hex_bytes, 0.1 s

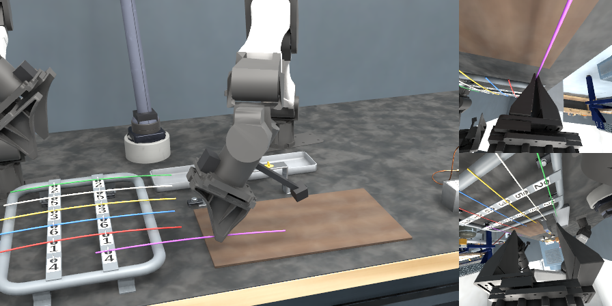R -341 383 958, 63 77 8, -4 -7 100, 75. L -21 485 812, -53 84 -11, 23 1 -97, 2. Camera 1377, -1 39 92, 100 2 0

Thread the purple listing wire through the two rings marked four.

8008008008008008000008008008008028027F6FE2
